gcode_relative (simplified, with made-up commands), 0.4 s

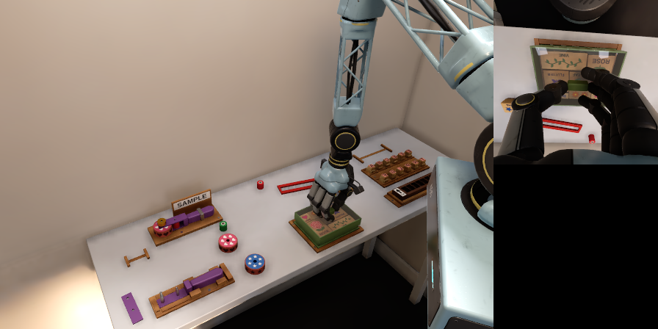R 377 -361 81, 2 1 -100, 63 78 2, 35, tips 0 -26 176, 30 18 176, 0 32 179, -30 17 176. Base. Camera 302 582 915, 29 -76 -59, -94 -35 0

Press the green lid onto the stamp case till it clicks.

G91 G1 X-0.3 Y-0.5 Z-9.2 A0.0 B0.0 C0.0 S20.1
